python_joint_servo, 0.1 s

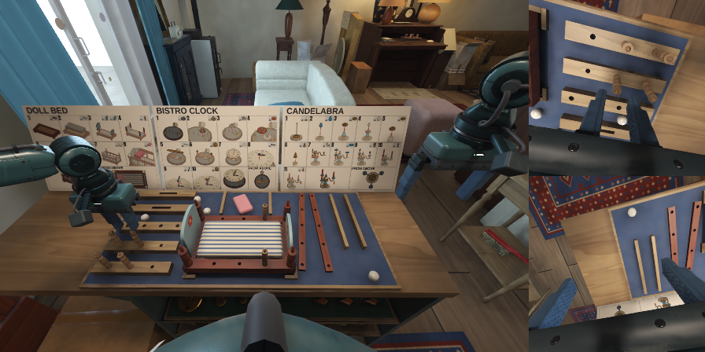R joints 130 68 -123 112 -75 89 -139, 401 -331 265, 0 -1 -100, 2 100 -1, 110. L joints 105 67 -120 107 91 -73 39, 422 341 128, 0 0 -100, 0 100 0, 28. Torso joints 484. Base. Head 0 41. Camera 113 0 560, 75 0 -66, 0 -100 0
right.servo_j([2.263, 1.178, -2.152, 1.960, -1.317, 1.550, -2.418])
right.gripper.move(0.110)
left.servo_j([1.829, 1.161, -2.093, 1.875, 1.583, -1.267, 0.682])
left.gripper.move(0.028)
torso.move(0.484)
base.move(0.000, 0.000, 0.000)
head.move(-0.001, 0.721)

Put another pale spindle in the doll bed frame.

left.servo_j([1.818, 1.158, -2.095, 1.872, 1.576, -1.256, 0.685])
head.move(-0.003, 0.719)
